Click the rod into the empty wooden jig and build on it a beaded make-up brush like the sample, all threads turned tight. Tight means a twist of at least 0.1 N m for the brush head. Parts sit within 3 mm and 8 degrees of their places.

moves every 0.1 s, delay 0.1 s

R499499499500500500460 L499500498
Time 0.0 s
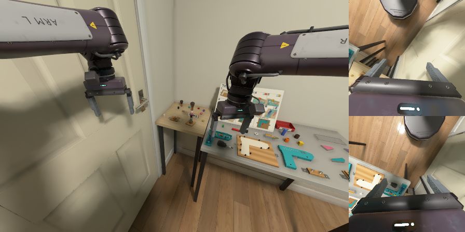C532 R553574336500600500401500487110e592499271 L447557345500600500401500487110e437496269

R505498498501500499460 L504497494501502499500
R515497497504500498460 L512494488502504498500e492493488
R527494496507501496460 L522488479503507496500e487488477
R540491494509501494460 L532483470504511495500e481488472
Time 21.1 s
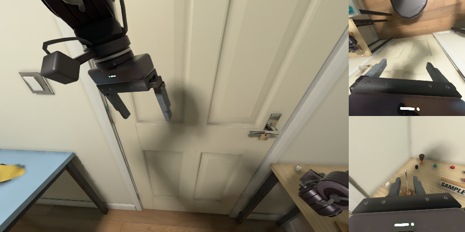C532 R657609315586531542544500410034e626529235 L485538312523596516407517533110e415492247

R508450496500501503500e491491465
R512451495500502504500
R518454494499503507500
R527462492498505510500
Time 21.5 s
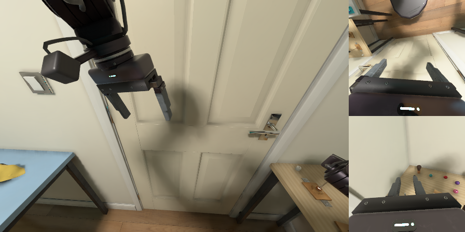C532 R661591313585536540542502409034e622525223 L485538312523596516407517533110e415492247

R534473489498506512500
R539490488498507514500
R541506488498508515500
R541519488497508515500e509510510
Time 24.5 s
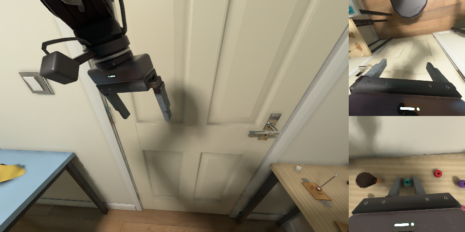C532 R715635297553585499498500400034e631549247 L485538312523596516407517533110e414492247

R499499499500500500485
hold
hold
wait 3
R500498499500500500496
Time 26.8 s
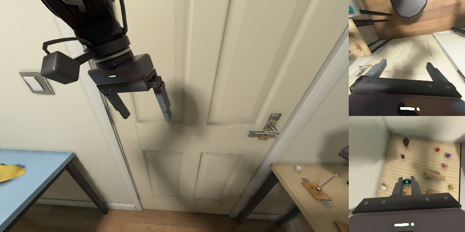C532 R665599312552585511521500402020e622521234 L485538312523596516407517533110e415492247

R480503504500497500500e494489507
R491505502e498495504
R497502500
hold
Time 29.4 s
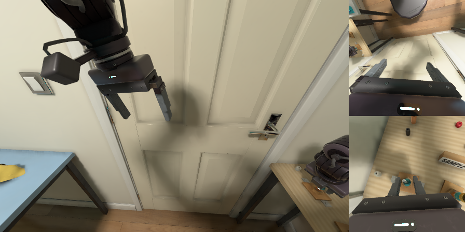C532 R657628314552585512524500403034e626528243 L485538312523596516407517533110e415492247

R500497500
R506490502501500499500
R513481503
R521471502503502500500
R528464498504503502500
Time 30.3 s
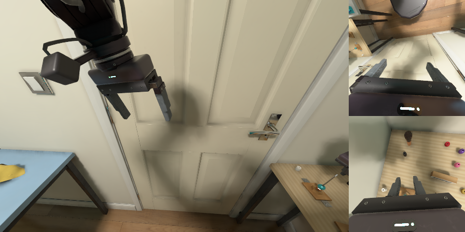C532 R674609311547587516519508402034e621520234 L485538312523596516407517533110e414492247

R520488456503503512500
R515497452502502512500
R507506450500500511500
R500513450499498508500
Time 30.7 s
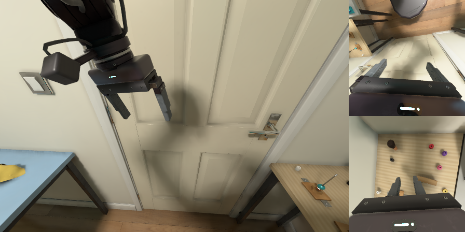C532 R684604290529594519511517402034e616518220 L485538312523596516407517533110e414492247

R493519453497496505500
R487525456495493502500
R481529461494491500500
R478531465494490498500
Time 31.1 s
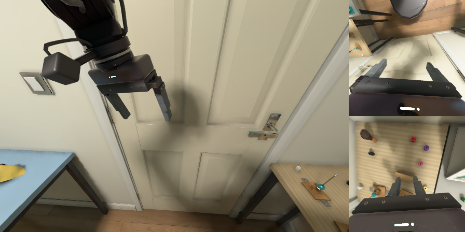C532 R681613273521596517517513402034e613517213 L485538312523596516407517533110e414492248

R478529472494491496500
R480525478494492495500e495502491
R485518486496493496500e498503494
R490511491497496498500
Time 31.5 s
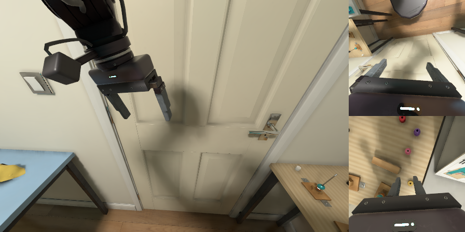C532 R672626260524596511531503405034e610517208 L485538312523596516407517533110e415492248

R495505495499498499500
hold
R500499499500500500500
hold
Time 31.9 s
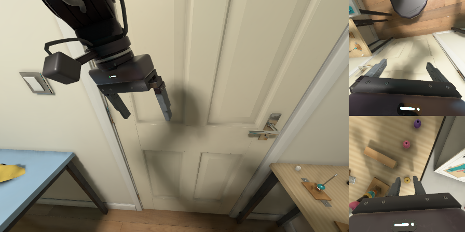C532 R669629258526596510535500406034e610517207 L485538312523596516407517533110e415492248

R499499500
hold
hold
hold
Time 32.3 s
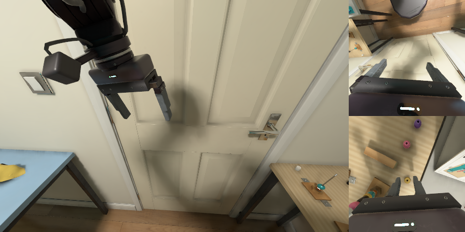C532 R669629258526596510535500406034e610517207 L485538312523596516407517533110e415492248

R499504499
R499509499
R500511499
R500511499
R499509500
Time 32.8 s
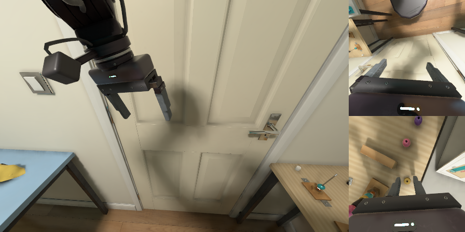C532 R669632258526596510535500406034e611519207 L485538312523596516407517533110e415492248

R499507499
hold
R499500500
hold
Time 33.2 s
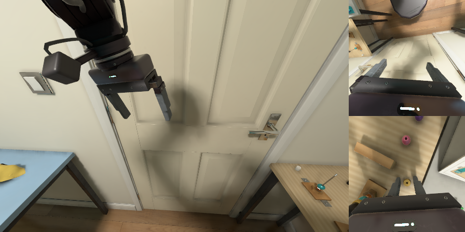C532 R669636258526596510535500406034e613520208 L485538312523596516407517533110e415492248

hold
R499499499500500500484
hold
hold
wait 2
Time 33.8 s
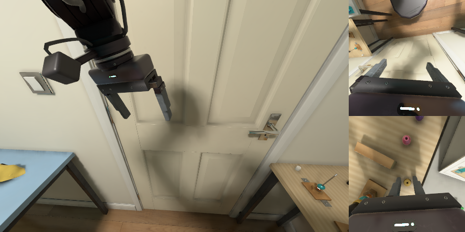C532 R669636258526596510535500406024e613520208 L485538312523596516407517533110e415492248

hold
R500498499
R505491501498501502497
R510481503496502505500
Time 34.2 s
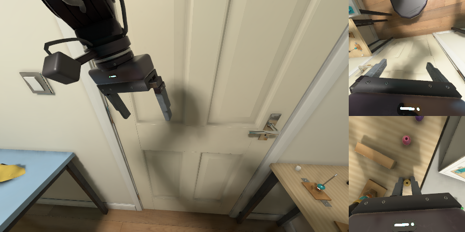C532 R670634259524597508534499406020e613520210 L485538312523596516407517533110e415492248

R515470506493504508500
R518460509492505510500
R517455515492506510500
R512454520493506508500
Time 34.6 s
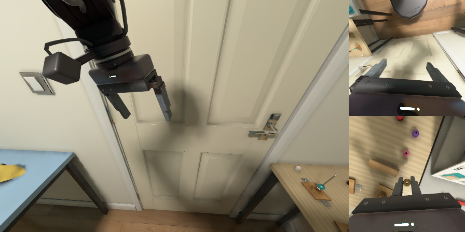C532 R677621262513599498529494405020e615517218 L485538312523596516407517533110e415492248

R504457526495506505500
R497460531497505502500
R488466536500503498500
R481473540503502495500
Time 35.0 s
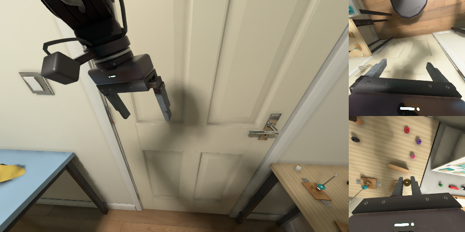C532 R678603275506599491522490403020e616513234 L485538312523596516407517533110e414492247

R476481542505501493500
R472490543506501491500
R471497544507499491500
R472503543507498491500
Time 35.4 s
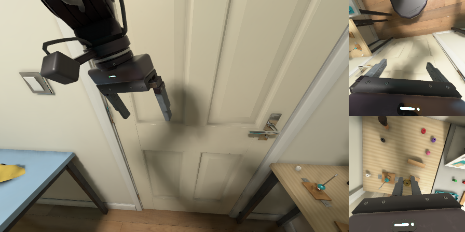C532 R667596294518598498519494402020e614510234 L485538312523596516407517533110e415492247

R476508540506497493500
R481511536504497495500
R488511526502497498500
R494508515
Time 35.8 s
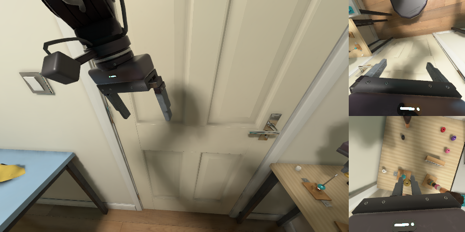C532 R658600312527596506523499403020e617512238 L485538312523596516407517533110e415492247

R498503506501499500500
hold
hold
hold
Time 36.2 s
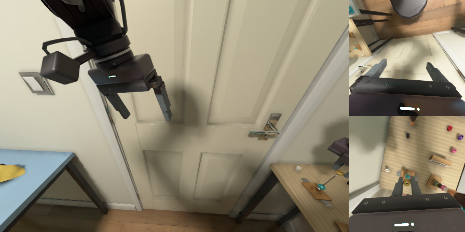C532 R657602314527596507524500403020e618514241 L485538312523596516407517533110e415492247

R499503500
R500508500
R500511499
R499513498
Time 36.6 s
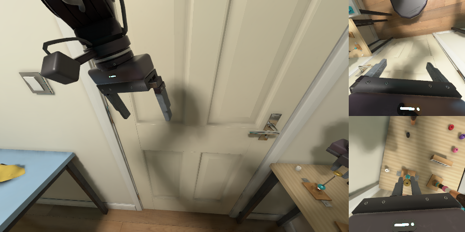C532 R657604315527596507524500403020e618515241 L485538312523596516407517533110e415492247

R499521498
R499528499
R500531499
R500529499
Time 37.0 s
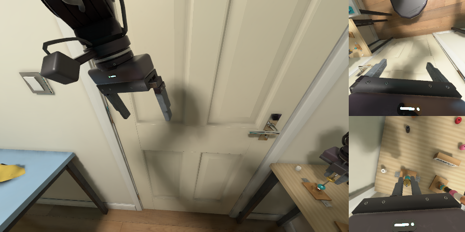C532 R657615315527596507524500403020e621519243 L485538312523596516407517533110e415492247

R499521499
R499512499
R499505498
hold
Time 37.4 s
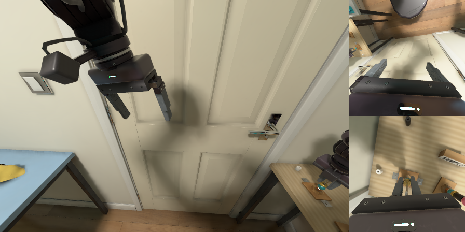C532 R657624315527596507524500403020e623523244 L485538312523596516407517533110e414492247

hold
hold
R499499499500500500510
hold
hold
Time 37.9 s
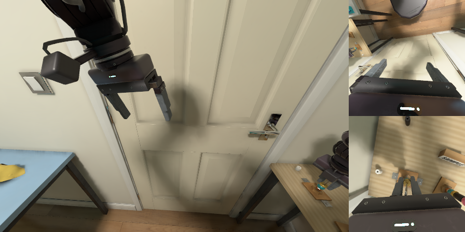C532 R657624314527596507524500403020e623523244 L485538312523596516407517533110e415492247

hold
R500497499
R505490500501499499500
R513483502501497498500
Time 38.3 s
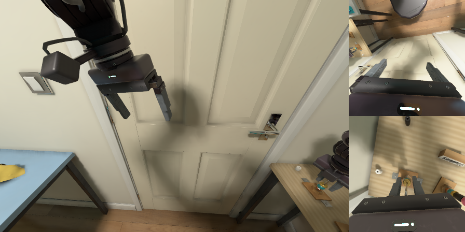C532 R657623314527596507525500403030e623523244 L485538312523596516407517533110e415492247

R528483504502494496500
R542488506504491494500
R550495507504490492500
R552501508504489491500
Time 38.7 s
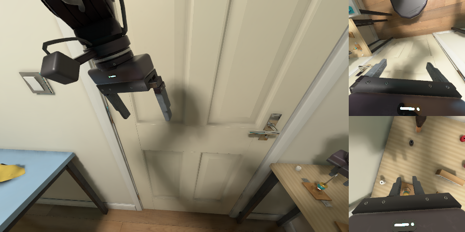C532 R675617318534593515536502407030e623522244 L485538312523596516407517533110e415492247

R551507508504489491500
R549510508504490491500
R542514507504492492500
R534517505503493493500
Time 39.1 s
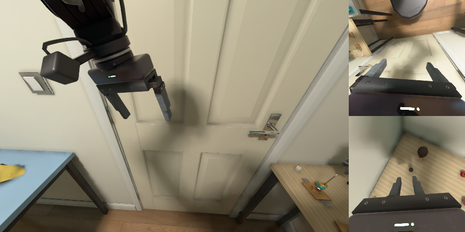C532 R694621321541588524549501413030e625527247 L485538312523596516407517533110e414492247

R521516503502496495500
R509513500501498497500
R502507499
hold
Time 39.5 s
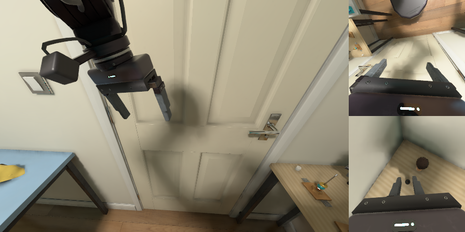C532 R703628322545585528554500416030e627535250 L485538312523596516407517533110e414492247

hold
hold
hold
R499504499
R499509499
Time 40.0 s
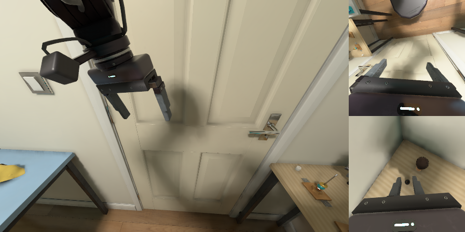C532 R703629322545585529554500416030e628536250 L485538312523596516407517533110e414492247

R499511499
R500510499
R500508498
R499507498
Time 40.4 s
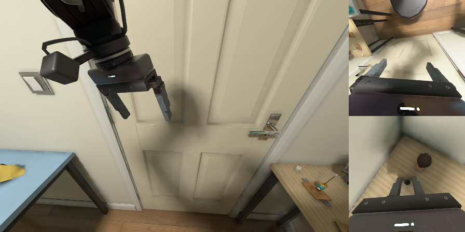C532 R703633322545585529554500416030e628538251 L485538312523596516407517533110e414492247

hold
hold
hold
R499499499500500500484
hold
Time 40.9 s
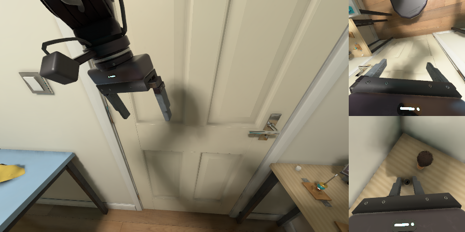C532 R703635322545585529554500416030e628539251 L485538312523596516407517533110e414492247

hold
hold
hold
hold
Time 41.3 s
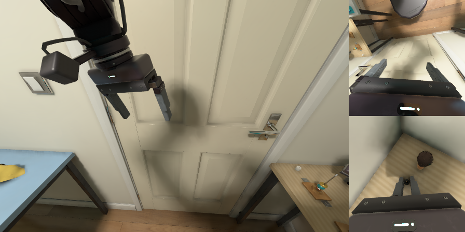C532 R703635322545585528554500416017e628540251 L485538312523596516407517533110e414492247

R497493498
R494484498500501500496
R486473497500503500500
R475465495500505501500
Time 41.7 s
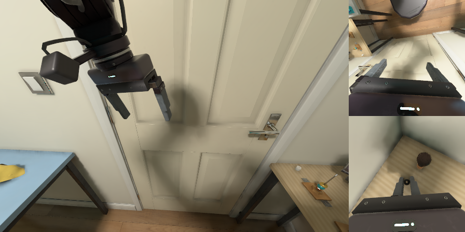C532 R701631322545585528553500415017e628537250 L485538312523596516407517533110e414492247

R468461493500506501500
R463463492500507500500
R460466493499508500500
R459468493499508500500
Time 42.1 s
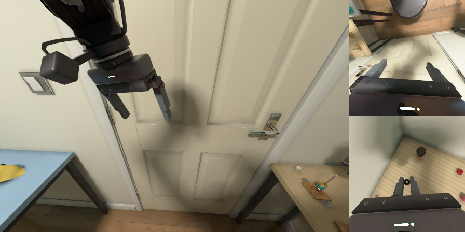C532 R687615319548585523544500410017e623523244 L485538312523596516407517533110e414492247

R458470492500508501500
R457472492500509501500
R457476492500509500500
R460482492500508499500
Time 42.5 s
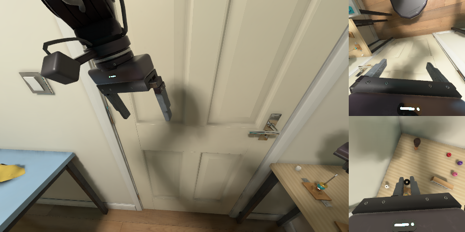C532 R666601316550585516531500405017e617512238 L485538312523596516407517533110e415492247

R469491494500506500500
R480501496500504500500
R490506498
hold
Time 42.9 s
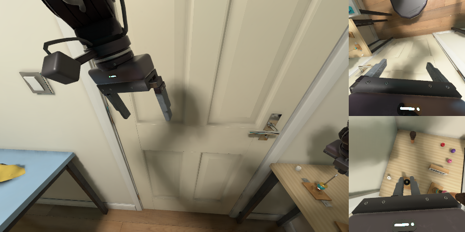C532 R657600314552584513524500403017e616511238 L485538312523596516407517533110e415492247

hold
hold
R499503499
R500509499
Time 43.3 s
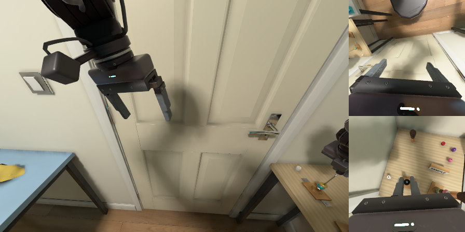C532 R657601314552585513525500403017e616511238 L485538312523596516407517533110e415492247

R500516499
R500521499
R499529499
R499533499
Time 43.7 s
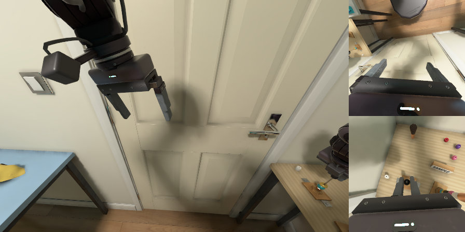C532 R657611315552585513525500403017e619515241 L485538312523596516407517533110e415492247

R499527498
R499517498
R499508499
hold
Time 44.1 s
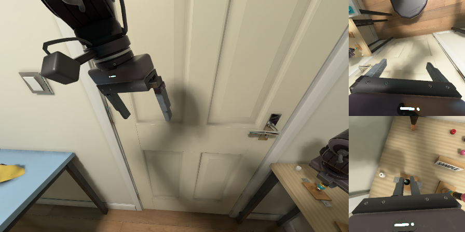C532 R657621314552585513525500403017e621519244 L485538312523596516407517533110e414492247

hold
hold
R499498499500500500518
hold
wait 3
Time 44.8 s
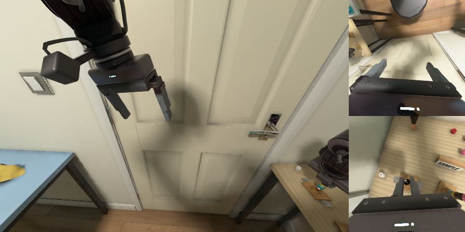C532 R657620314552585513525500403017e621519244 L485538312523596516407517533110e415492247

hold
R505497500500500501500
R514493503500500502500
R525489501500501503500
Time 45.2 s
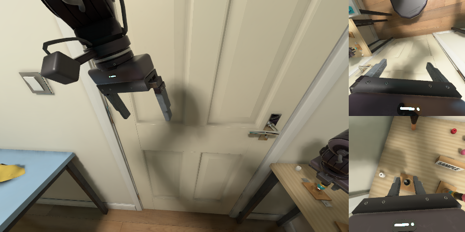C532 R659620315551585513525500403035e621519244 L485538312523596516407517533110e415492247

R537487495500501505500
R543488486500502505500
R542493474500502505500
R537498465499502504500
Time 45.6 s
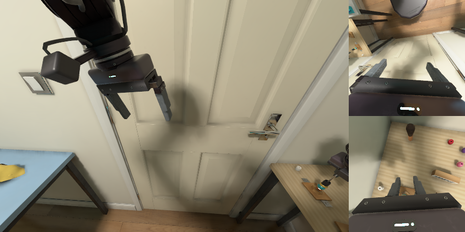C532 R673616313546588512522501403035e621519241 L485538312523596516407517533110e415492247

R532501459499503503500
R528505455499503501500
R524508453499503500500
R519510452499502499500
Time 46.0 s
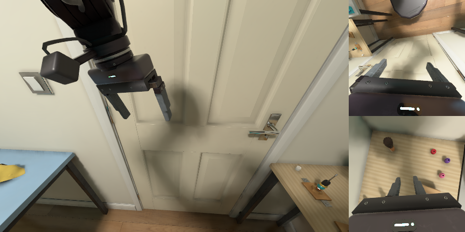C532 R689617293542591508518501402035e620517234 L485538312523596516407517533110e414492247

R515513451499502497500
R511515453500502495500
R505516459501502494500
R501513469501501494500
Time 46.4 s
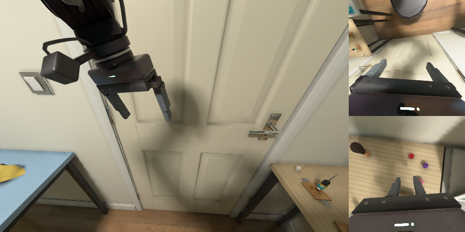C532 R695623275545589506515499401035e618517229 L485538312523596516407517533110e414492247

R498510480502500495500
R498506489501500496500
hold
hold
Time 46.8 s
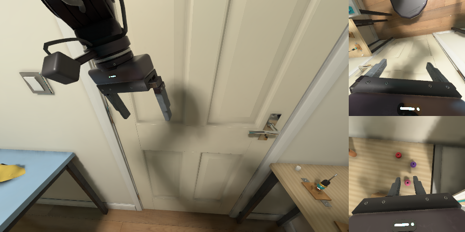C532 R695628265552585508515500401035e617517224 L485538312523596516407517533110e415492248

hold
hold
hold
R499504499
R499509500
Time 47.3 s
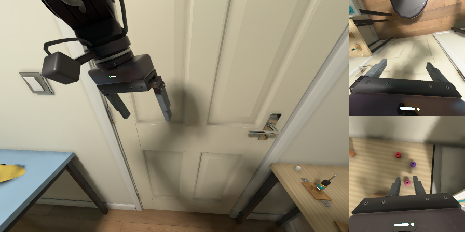C532 R696628265552585507515500401035e617517225 L485538312523596516407517533110e415492247

R499511500
R499511499
R499509499
R499506499
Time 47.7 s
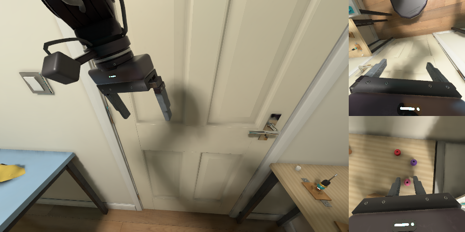C532 R695633265552585507515500401035e619519226 L485538312523596516407517533110e414492247

R499503499
hold
hold
R499499499501500500484
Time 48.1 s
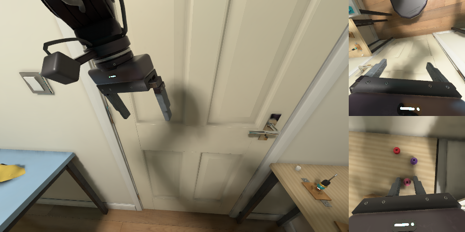C532 R695635265552585507515500401035e620520226 L485538312523596516407517533110e414492247

hold
hold
hold
hold
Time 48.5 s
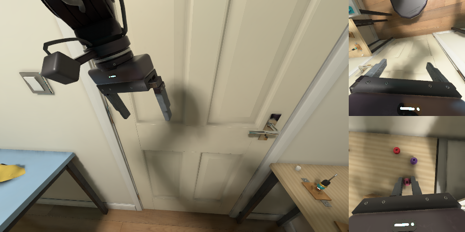C532 R695635265552585508515500401021e620520226 L485538312523596516407517533110e414492247

R499499499500500500495
R500497501
R500491507499500502500
R500483515499501504500
R498473525500501506500
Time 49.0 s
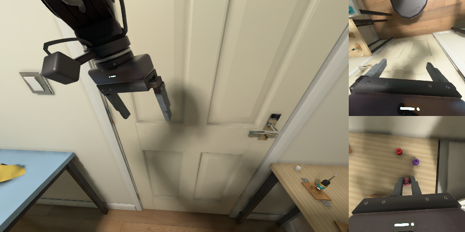C532 R695633268550586507514500401021e620520227 L485538312523596516407517533110e414492248

R494465532500500506500
R488462535500499505500
R483462535500498503500
R478464535500498501500
